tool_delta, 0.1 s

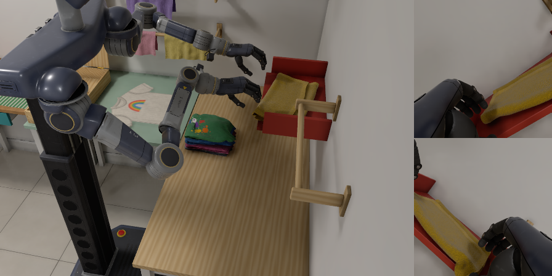R 146 767 1117, 59 81 4, 81 -59 5, 43, tips 15 18 124, 21 75 125, 4 76 125, -13 75 122, -28 78 109. L 191 768 1329, 58 81 -10, -79 59 14, 42, tips 15 -18 124, 21 -76 125, 4 -76 126, -12 -76 122, -27 -78 109. Base. Camera 1982, 0 64 77, 100 0 0

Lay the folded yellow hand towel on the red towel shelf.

R495490481500500499499t500499500i500500500m500500500r500500500l500501500 L502508483500500500500t500500500i500500500m500499500r500500500l500500500 B500500500
